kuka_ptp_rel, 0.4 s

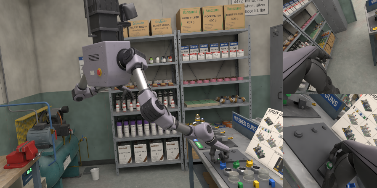R joints -27 39 86 16 -28 38, 313 -557 18, -2 1 -100, 92 -38 -2, 16, tips 16 24 108, 23 68 110, 5 44 74, -11 40 66, -27 38 59. L joints -15 48 137 28 -76 34, 401 362 283, 0 0 -100, -100 0 0, 96, tips 15 12 123, 26 -105 124, 5 -106 125, -16 -106 122, -40 -102 103. Torso joints 654. Base. Camera -763 -1224 583, 63 76 -13, 76 -65 -8

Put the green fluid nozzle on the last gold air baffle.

R: PTP_REL {A1 0.04, A2 -0.10, A3 -0.03, A4 -0.06, A5 0.00, A6 -0.04}
R: GRIP(9.9)
R: SET_thumb({thumb_x -0.1, thumb_y 5.1, thumb_z 0.0})
R: SET_index({index_x 0.0, index_y -4.7, index_z 0.1})
L: PTP_REL {A1 -0.07, A2 0.15, A3 0.01, A4 0.04, A5 0.09, A6 0.11}
